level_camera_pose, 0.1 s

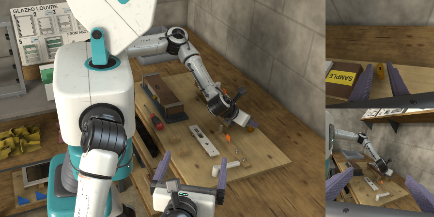R 83 621 700, 24 7 97, 97 -5 -23, 128. L 354 875 1211, 61 63 48, 61 0 -79, 34. Base. Camera 933, 0 56 83, 100 0 0
R521655425524507597597495477128 L589719553561563548561500421034 B500500500

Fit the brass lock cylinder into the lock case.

L589719553562563548561500421034
